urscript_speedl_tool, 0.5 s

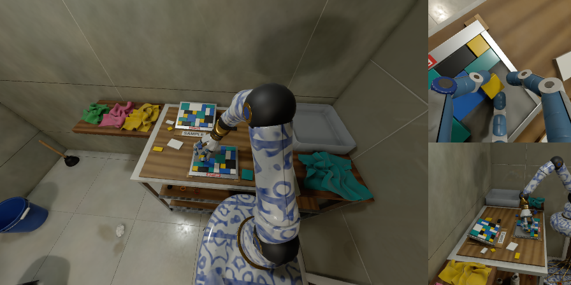R -71 637 398, -51 84 -16, -31 -1 95, 26, tips 0 -23 146, 16 9 145, -19 11 146. Base. Head 6 53. Camera 703, 0 80 60, 100 0 0

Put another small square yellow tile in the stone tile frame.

speedl(in_tool([-0.013, -0.004, 0.025, 0.01, 0.01, -0.05]), a=5)
rq_move(235)
set_thumb([0.000, 0.000, 0.000])
set_index([0.000, 0.000, 0.000])
set_middle([0.000, 0.000, 0.000])
set_base([0.000, 0.000, 0.000])
set_head([0.00, 0.00])
